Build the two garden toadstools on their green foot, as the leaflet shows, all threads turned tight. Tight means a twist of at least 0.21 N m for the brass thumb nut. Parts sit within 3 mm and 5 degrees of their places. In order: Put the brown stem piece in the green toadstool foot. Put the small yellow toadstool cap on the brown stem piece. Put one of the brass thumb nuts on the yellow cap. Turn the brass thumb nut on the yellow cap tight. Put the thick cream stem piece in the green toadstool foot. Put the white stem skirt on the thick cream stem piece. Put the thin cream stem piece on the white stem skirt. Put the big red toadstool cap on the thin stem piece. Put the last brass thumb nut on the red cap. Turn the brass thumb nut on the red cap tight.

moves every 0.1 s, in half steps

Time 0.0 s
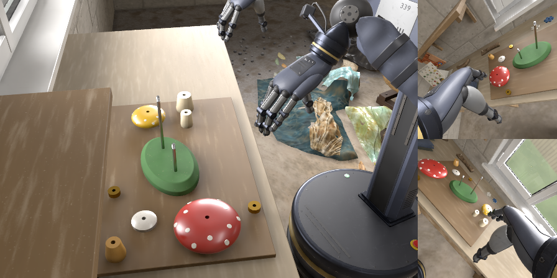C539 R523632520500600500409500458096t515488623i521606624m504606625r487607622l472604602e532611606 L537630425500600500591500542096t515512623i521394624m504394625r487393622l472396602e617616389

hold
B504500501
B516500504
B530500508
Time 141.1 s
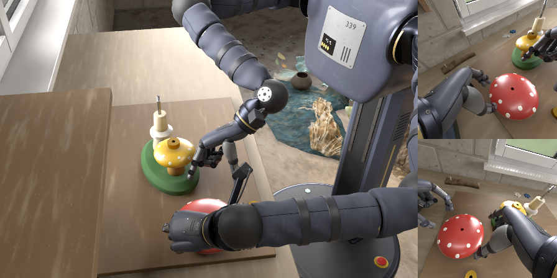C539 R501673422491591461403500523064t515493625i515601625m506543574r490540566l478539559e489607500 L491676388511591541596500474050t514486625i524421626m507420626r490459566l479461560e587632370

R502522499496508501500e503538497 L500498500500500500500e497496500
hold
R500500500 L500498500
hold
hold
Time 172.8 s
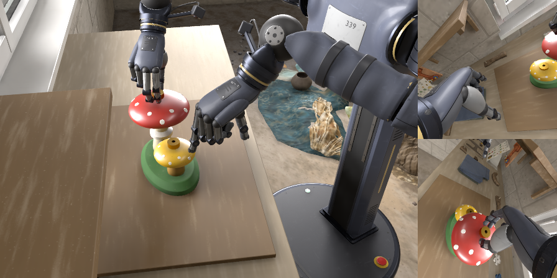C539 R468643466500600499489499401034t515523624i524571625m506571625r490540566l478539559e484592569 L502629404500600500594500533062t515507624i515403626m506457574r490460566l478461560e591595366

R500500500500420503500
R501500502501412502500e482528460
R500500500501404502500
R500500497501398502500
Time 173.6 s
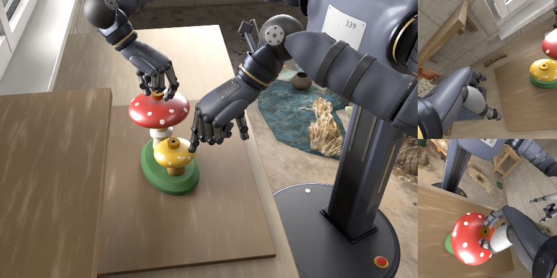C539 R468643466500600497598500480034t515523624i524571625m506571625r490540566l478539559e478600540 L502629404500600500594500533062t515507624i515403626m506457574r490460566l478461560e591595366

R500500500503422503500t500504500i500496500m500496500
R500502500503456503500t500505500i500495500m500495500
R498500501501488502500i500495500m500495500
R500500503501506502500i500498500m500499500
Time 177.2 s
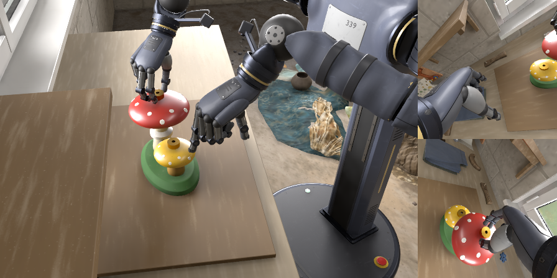C539 R468643466499600499452499412034t514522624i524571625m506571625r490541562l478540556e485585567 L502629404500600500594500533062t515507624i515403626m506457574r490460566l478461560e591595366

R498500501498424501500r500500502l500500502e500524516
R498500501500426500500
R500498500500428500500r500500502e491526492
R500500500500422503500r500500502l501500501
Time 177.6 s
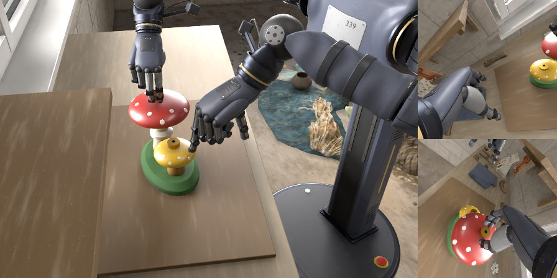C539 R468643466500600499505499400034t514522624i524571625m506571625r490541564l478540558e484590568 L502629404500600500594500533062t515507624i515403626m506457574r490460566l478461560e591595366

R500500500500414503500r500500502
R500502500501406502500l501500501e479528440
R500502500501398502500r500499501
R500500497501392502500
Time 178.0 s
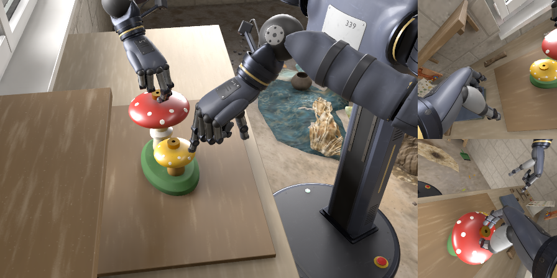C539 R468643467499600499571500429034t514522624i524571625m506571625r490540566l479540559e479597556 L502629404500600500594500533062t515507624i515403626m506457574r490460566l478461560e591595366

R502500499501390502500e488510395
R502500499501394502500
R500500500501406502500e504494408
R500500500503424503500t501505500i500495500m500496500
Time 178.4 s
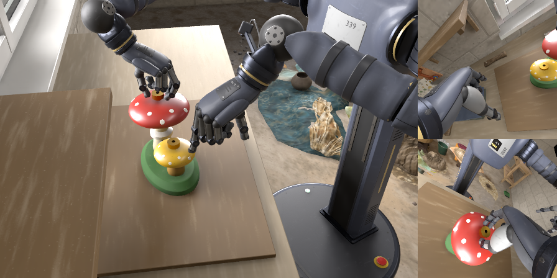C539 R468643466500600498600500496033t514522624i524571625m506571625r490540566l479540559e478598535 L502629404500600500594500533062t515507624i515403626m506457574r490460566l478461560e591595366

R500498500503460503500
R500502500501490502500t500505500i500495500m500496500
Ri500499500m500499500
Rt501515496i499493498m500494498r500501498l500500499
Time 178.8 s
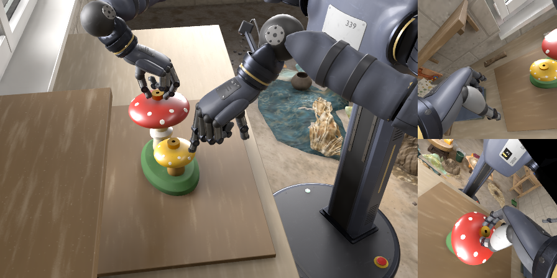C539 R468643466500600498600500506025t514527624i524567626m506566625r490540566l479540559e479598530 L502629404500600500594500533062t515507624i515403626m506457574r490460566l478461560e591595366

Rt503526491i498487496m500489496r500500497l500500497
Ri498487496m500490496r500500497
R501498502500502500500t503520494i498488497m500491497r500500497l501500498
R501498502500506500500t502513496i499491498m500494498r500500497l501501498
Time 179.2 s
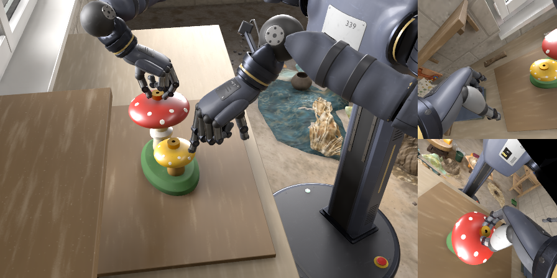C539 R468643466500600499600500505022t514529624i524566625m506565625r490540562l479540556e479598530 L502629404500600500594500533062t515507624i515403626m506457574r490460566l478461560e591595366

R501500502500518500500t503512497i499492498m500495498r500500497l501501498
R500500500500542500500t503510498i499494499m500496499r500500497l500500498
R500500500500566500500t503509498m500497499r500501497l500500498e497500565
R501500502497588500500t502508498i499495498l500500498
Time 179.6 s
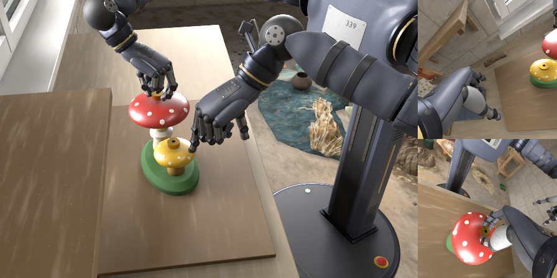C539 R468643466499600499595501468023t515528624i524566626m506565625r490541558l479540553e478598538 L502629404500600500594500533062t515507624i515403626m506457574r490460566l478461560e591595366

R500500503497602500500i499495498m500498499r499501498l500501498e505494606
R498500501499608498500
R500500500497606497500t502510498i499494499m500496499r500501499e518482594
R500498500496600498500t502515496i498491498m500494498r500502499
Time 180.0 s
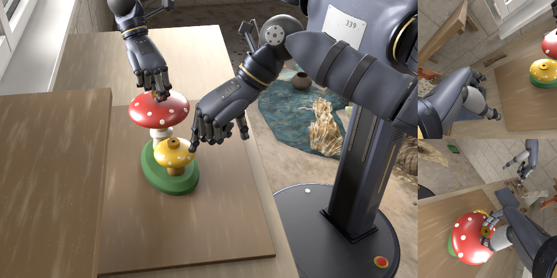C539 R467643466499600499543499410023t515528624i524566625m506565625r490542557l478541552e480596559 L502629404500600500594500533062t515507624i515403626m506457574r490460566l478461560e591595366

R502498499497592500500t502516496m500493498e523460559
R502500499499584498500i498490498
R502498499499578498500t502514496i499491498m500494498l500501499e519450523
R502500499499574498500t502509498i499495499m500497499
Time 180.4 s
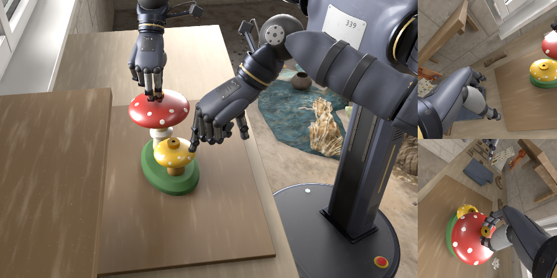C539 R468643467499600499483499402022t515528624i524566626m506565625r490543556l478542551e485587569 L502629404500600500594500533062t515507624i515403626m506457574r490460566l478461560e591595366

R502500499499572498500t502507499m500498500
R502500499499572498500i499496499l500499500e504476486
R500500497499572498500r500500501l500499501e492504481
R499500498500582497500t503507499e485514466
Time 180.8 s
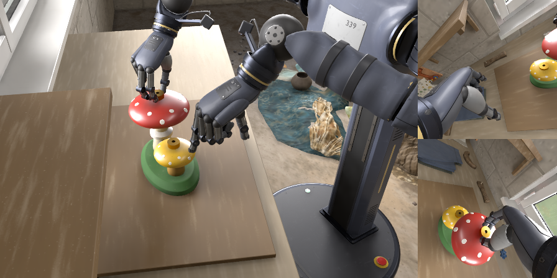C539 R468643467500600498434498425024t514527625i524566626m506565625r490543557l478541551e485582567 L502629404500600500594500533062t515507624i515403626m506457574r490460566l478461560e591595366

R499500498500596497500t503505499i499497499m500499499r500499502l501500502
R500500497502604499500t503504499r500499502l501499502
R500500497502608499500t502503499i500498499r500499503l501499503
R499500498500600500500t502505499r500499503e496478402
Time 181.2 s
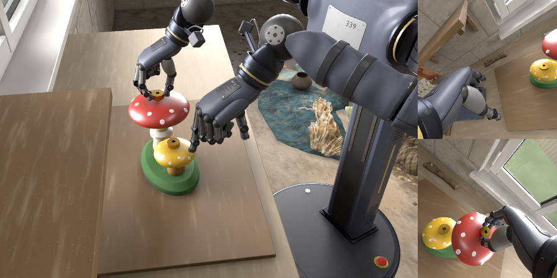C539 R468643466500600498400500491025t515526625i524566625m506565625r490542560l479540554e483580551 L502629404500600500594500533062t515507624i515403626m506457574r490460566l478461560e591595366

R500500500500586500500t502509498i500496499m500498499r500500501e504474411
R500498500502558499500t501504499i499499500m500499500l500500499
Rt500499500i500501500m500501500r500500498
R500500500502486499500t500498500i500502500m500502500r500500499
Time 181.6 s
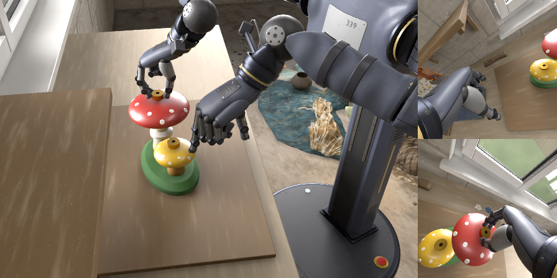C539 R468643466499600498403500523026t514525625i524566625m506566625r490542559l478540554e483576539 L502629404500600500594500533062t515507624i515403626m506457574r490460566l478461560e591595366

R500500500503450500500t501497500i500503500m500503500e500502544
R500500503501420502500t501496500i500505500m500504500
R501500502500402500500e503520594
R501500502500398500500t500499500r500500502l500500502
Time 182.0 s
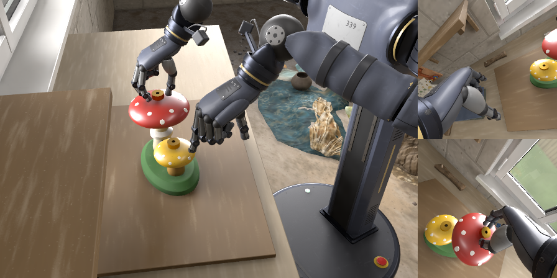C539 R468643466500600499408499462034t515521624i524571625m506570625r490542559l478540554e483579553 L502629404500600500594500533062t515507624i515403626m506457574r490460566l478461560e591595366

R501500502501400502500m500501500e510524580
R500500500500406503500t500501500e511518564
R499498498498418501500r500500502l500500502
R498500501500426500500
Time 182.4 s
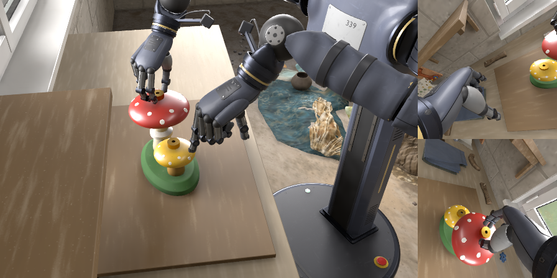C539 R468643466499600499451499413034t515522624i524571625m506571625r490542562l478540556e485583567 L502629404500600500594500533062t515507624i515403626m506457574r490460566l478461560e591595366

R498500501500428500500r500500502
R498500501500426500500r500500502l500500502e495522504
R499500498500426500500
R499498498498424501500r500500502
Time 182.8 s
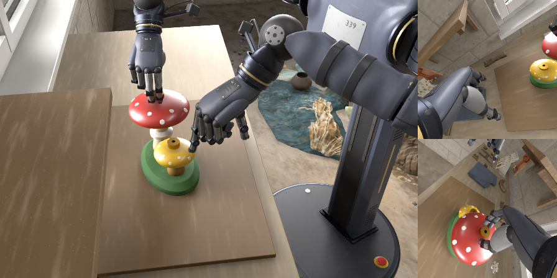C539 R468643466499600499504499400034t515522624i524571625m506571625r490542564l478540559e484589568 L502629404500600500594500533062t515507624i515403626m506457574r490460566l478461560e591595366

R500500500501414502500r500499501l501499501
R500500500501406502500e480528444
R502502499501398502500r500499501
R502500499500394503500
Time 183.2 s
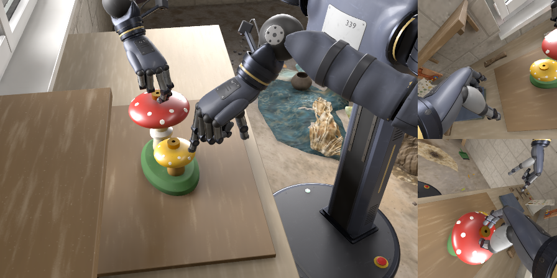C539 R468643466499600499569500428034t515522624i524571625m506571625r490540566l479539559e479596556 L502629404500600500594500533062t515507624i515403626m506457574r490460566l478461560e591595366

R502500499500390503500e488510398
R500500500501392502500
R500500500501404502500
R500500500503422503500t500505500i500496500m500496500e506492422
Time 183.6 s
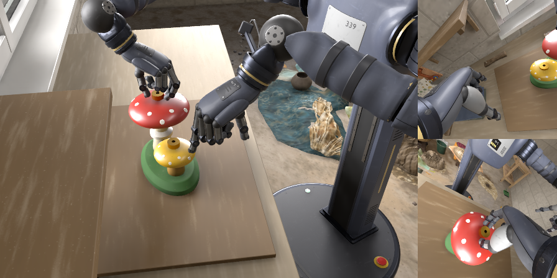C539 R468643466500600497600500495034t515522624i524571625m506571625r490540566l479539559e478599535 L502629404500600500594500533062t515507624i515403626m506457574r490460566l478461560e591595366

R500500500503456503500i500495500m500495500
R500500500501490502500t500505500i500495500m500495500
R500502503501506502500t500504499i500499500m500499500
R500502503500516500500t501515496i499494498m500495498r500500498l500500498
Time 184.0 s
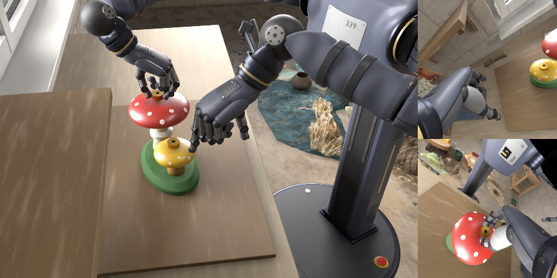C539 R468643466499600498600501503025t514527624i524567625m506567625r490540566l479539559e479597531 L502629404500600500594500533062t515507624i515403626m506457574r490460566l478461560e591595366

R500502500500540500500t503524492i498489497m499490496r500500497
R501500502500566500500t503524492i498489497m499490496r500500497l501500497
R501500502499586498500i498488497m499490496r500500497e498498585
R501500502499600498500t504522493i498489497r500500497l501501497
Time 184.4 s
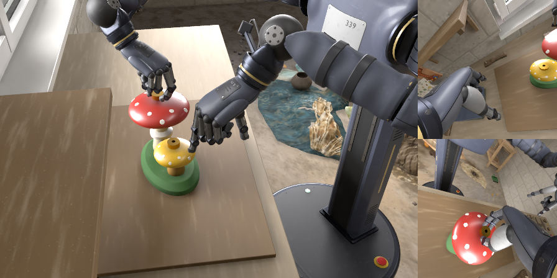C539 R468644466499600499588500452022t514529624i524566625m505565624r490540562l479539556e478598543 L502629404500600500594500533062t515507624i515403626m506457574r490460566l478461560e591595366

R500500500499606498500t504520494i499490497m500491497r500500497e512486602
R500500500499606498500t504518495i499491498m500493498r500500497l500500498
R502500499499602498500t503516496i499492498m501494498r500500497l500500498
R502500499497594500500t503514496i498493498l500500498e523460559
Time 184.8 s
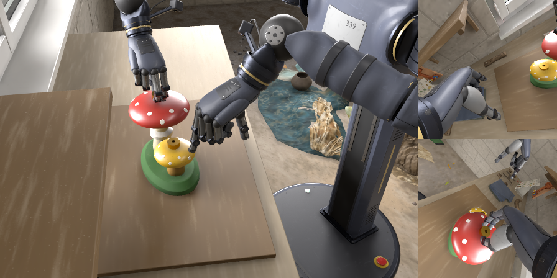C539 R468644467499600499528500404022t514528624i524565625m506565625r491540558l479540553e481594563 L502629404500600500594500533062t515507624i515403626m506457574r490460566l478461560e591595366

R502500499497584500500t503512497i498494498m500495498r499501498l500501498
R502500499499576498500t503511497i499495498m500496498e520448525
R500500497497572497500i499495499m500496499r500501499l500501499
R500500497499570498500r500502499l500501499
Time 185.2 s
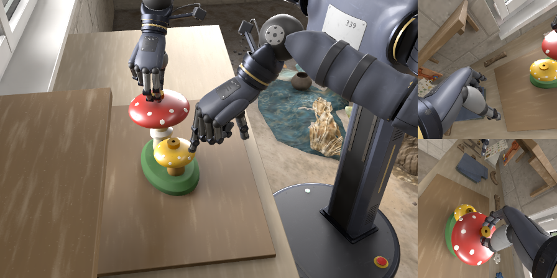C539 R468644467499600498472498404023t514528624i524566625m506565625r490541557l478541551e486583569 L502629404500600500594500533062t515507624i515403626m506457574r490460566l478461560e591595366

R502500499499570498500t504515496i499493498m500495498e504478489
R500500497500570500500m500494498e493506485
R500500497502578499500e481526471
R499500498500592497500
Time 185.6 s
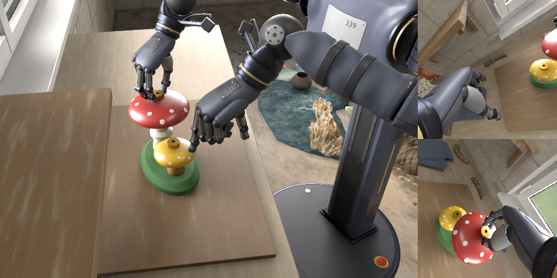C539 R468644467500600498425499434022t514528624i524566625m506565625r490543556l478542551e485583565 L502629404500600500594500533062t515507624i515403626m506457574r490460566l478461560e591595366

R499500498499604498500
R499498496500610500500
R499498496502604499500
R497500497502590499500e503474409
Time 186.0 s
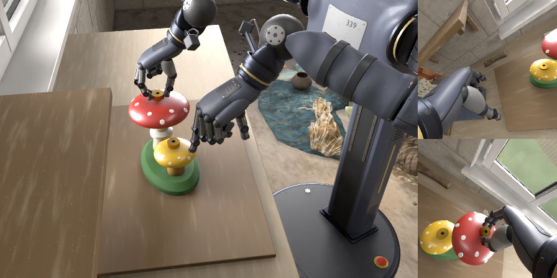C539 R468644467500600497400500504022t514528624i524565625m507565625r490543556l478542551e482580548 L502629404500600500594500533062t515507624i515403626m506457574r490460566l478461560e591595366

R499498498503566500500t503508498i499496499m500497499
R499498498503532500500t501501500i500500501m500499500
Rt500499500i500502500m500501500
R499498498500500500500t501498500i500503500m500503500
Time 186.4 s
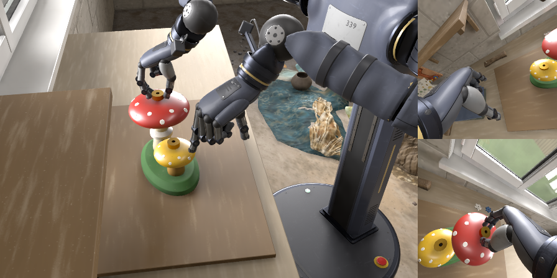C539 R468643466499600498403500525026t513526624i524567625m506566625r490543556l478542551e483577539 L502629404500600500594500533062t515507624i515403626m506457574r490460566l478461560e591595366

Rt501497500i500504500m500504500
hold
R500500500i500501500m500502500
R501500502502486499500i500501500m500502500r500498503l500499501
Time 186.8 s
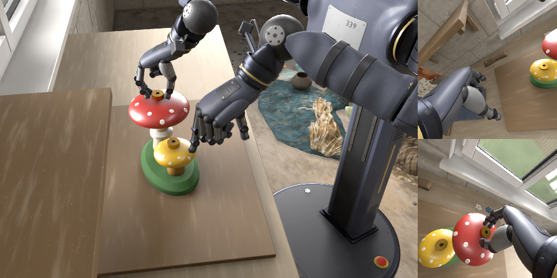C539 R468643466499600498403500524032t514523624i524570625m507570625r490542556l478541551e483577539 L502629404500600500594500533062t515507624i515403626m506457574r490460566l478461560e591595366

R500500503500454500500r500498506l500498505
R498500501501426502500t501499500i500501500r500498505l500499504e499508571
R500500503501406502500l501499506
R501500502500398500500r500500502e507524596
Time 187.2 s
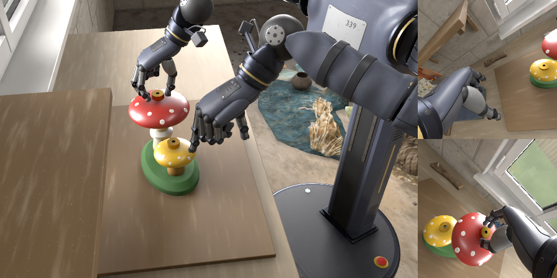C539 R468644466499600499403499475033t515523624i524571625m507571625r490540562l478540556e483580552 L502629404500600500594500533062t515507624i515403626m506457574r490460566l478461560e591595366

R500500500498400501500r500500502l501499504
R500498500498404501500r500500502l500500502e512518568
R500500500498414501500r500500502
R500498500498422501500r500500502
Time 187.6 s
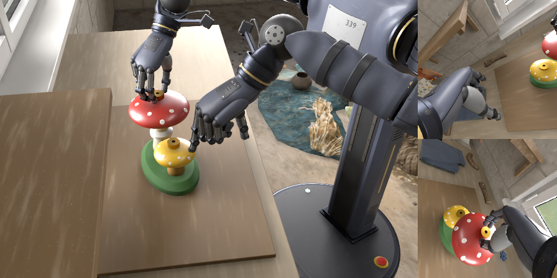C539 R468644466499600499449499414034t515522624i524571625m507571625r490540565l479539560e485584567 L502629404500600500594500533062t515507624i515403626m506457574r490460566l478461560e591595366

R498500501500424500500
R497500500500426500500e496520501
R499500498500426503500
R500500500500424503500
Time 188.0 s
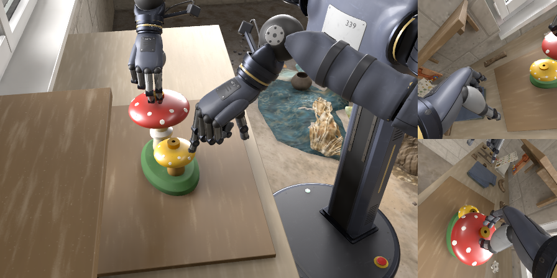C539 R468643466499600499503499400034t515522624i524571625m507571625r490540566l479539560e484590568 L502629404500600500594500533062t515507624i515403626m506457574r490460566l478461560e591595366

R501502502501416502500
R500500500501408502500e480528444
R499500498501400502500
R502500499501392502500e483514410
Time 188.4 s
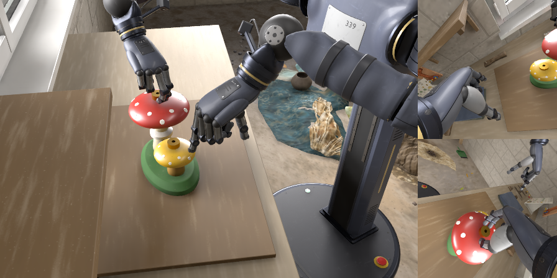C539 R467643466499600499568500426034t515522624i524571625m507571625r490540566l479539560e480597557 L502629404500600500594500533062t515507624i515403626m506457574r490460566l478461560e591595366

R502500499501390502500
R502500499501392502500
R500500500501402502500e502498402
R500500500503418503500t500503500i500497500m500497500
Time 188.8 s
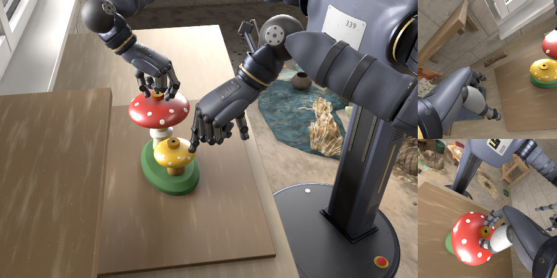C539 R468643466500600498600500494034t515523624i524571625m507571625r490540566l479539560e478598536 L502629404500600500594500533062t515507624i515403626m506457574r490460566l478461560e591595366

R500500500503452503500t500504500i500495500m500495500
R501502502501486502500t500504500i500495500
R500500503501506502500t500504500m500496500
R498500501500516500500t501510498i499496499m500496499r500500499l500500499
